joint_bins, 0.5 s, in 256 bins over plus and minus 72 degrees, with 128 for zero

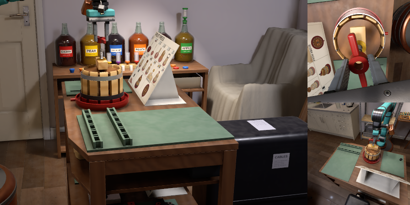R joints 17 5 80 0 94 -106, 679 -187 290, 0 0 -100, -100 1 0, 35. Camera 155 -1996 594, 37 88 -30, 92 -39 1

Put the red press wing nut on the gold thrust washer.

128 127 132 128 125 122 3
